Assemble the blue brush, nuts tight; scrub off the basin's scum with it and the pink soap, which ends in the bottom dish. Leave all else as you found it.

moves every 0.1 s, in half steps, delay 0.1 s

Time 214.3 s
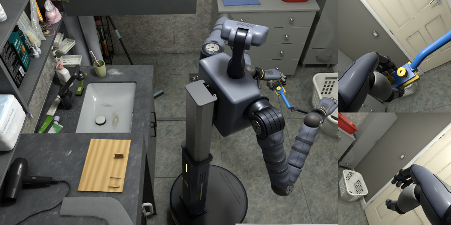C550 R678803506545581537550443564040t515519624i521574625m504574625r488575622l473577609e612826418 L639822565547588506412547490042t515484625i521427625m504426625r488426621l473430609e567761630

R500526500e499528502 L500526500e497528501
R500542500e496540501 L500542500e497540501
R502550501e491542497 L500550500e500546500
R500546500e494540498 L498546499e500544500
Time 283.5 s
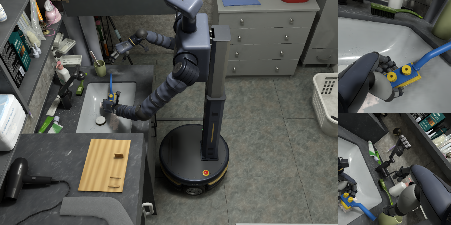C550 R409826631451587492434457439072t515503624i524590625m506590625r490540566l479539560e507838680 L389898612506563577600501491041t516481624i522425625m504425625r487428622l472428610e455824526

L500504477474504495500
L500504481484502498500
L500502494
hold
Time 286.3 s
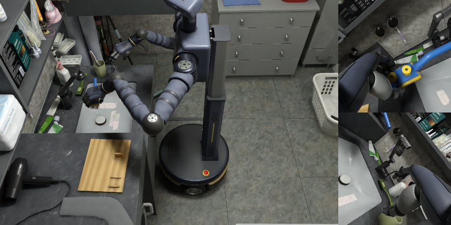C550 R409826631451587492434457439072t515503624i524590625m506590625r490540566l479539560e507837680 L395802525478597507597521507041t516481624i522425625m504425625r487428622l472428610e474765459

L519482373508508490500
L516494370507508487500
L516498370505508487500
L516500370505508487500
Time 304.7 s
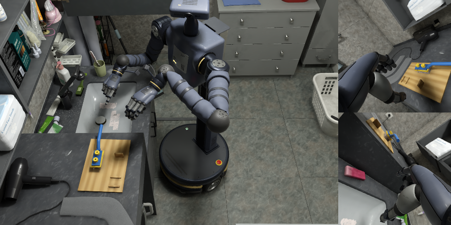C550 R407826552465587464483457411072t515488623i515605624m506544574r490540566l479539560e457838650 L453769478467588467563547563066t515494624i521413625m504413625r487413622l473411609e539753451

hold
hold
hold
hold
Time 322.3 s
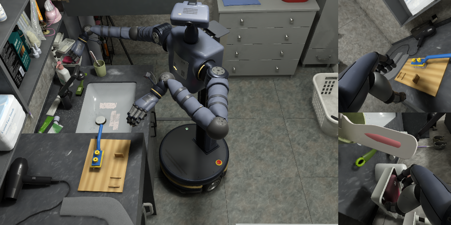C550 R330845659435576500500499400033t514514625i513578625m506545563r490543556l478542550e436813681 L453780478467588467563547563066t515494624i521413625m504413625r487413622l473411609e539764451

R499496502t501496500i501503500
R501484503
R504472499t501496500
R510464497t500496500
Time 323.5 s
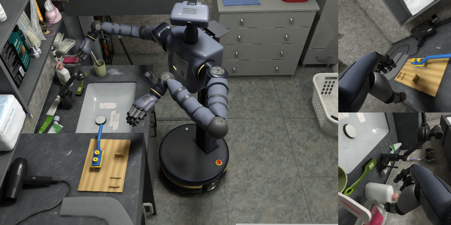C550 R352829642435576501499500400036t515512625i515581625m506543574r490541564l478540556e450816688 L453780478467588467563547563066t515494624i521413625m504413625r487413622l473411609e539764451

R557482446r500500502l500500502
R538488465
R517494483
hold
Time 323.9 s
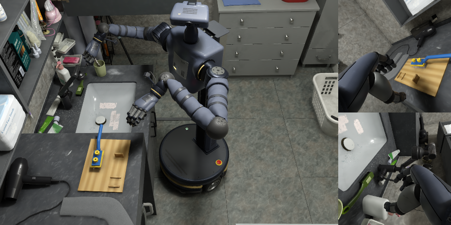C550 R363825632435576500499500400035t515512625i515581625m506543574r490540566l478540559e455819689 L453780478467588467563547563066t515494624i521413625m504413625r487413622l473411609e539764451

R500500500l501499501
hold
hold
hold
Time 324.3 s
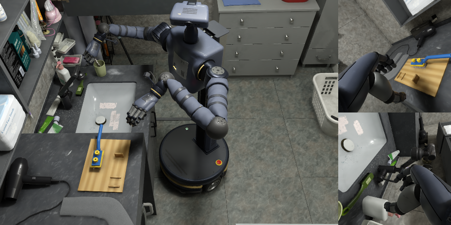C550 R363825632435576500499500400035t515512625i515581625m506543574r490540566l479539560e455819689 L453780478467588467563547563066t515494624i521413625m504413625r487413622l473411609e539764451

hold
hold
hold
R500500500
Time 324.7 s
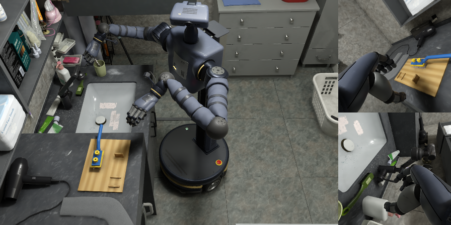C550 R363825632435576500499500400035t515512625i515581625m506543574r490540566l479539560e455819689 L453780478467588467563547563066t515494624i521413625m504413625r487413622l473411609e539764451

hold
hold
hold
hold
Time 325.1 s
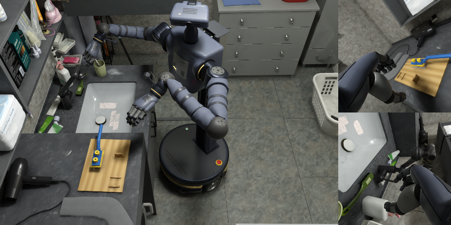C550 R363825632435576500499500400035t515512625i515581625m506543574r490540566l479539560e455819689 L453780478467588467563547563066t515494624i521413625m504413625r487413622l473411609e539764451

hold
hold
hold
hold
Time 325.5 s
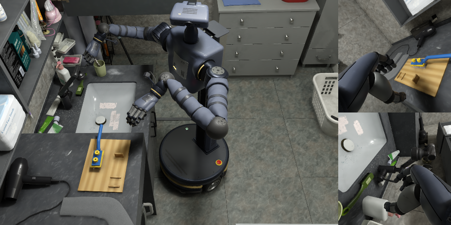C550 R363825632435576500499500400035t515512625i515581625m506543574r490540566l479539560e455819689 L453780478467588467563547563066t515494624i521413625m504413625r487413622l473411609e539764451

done
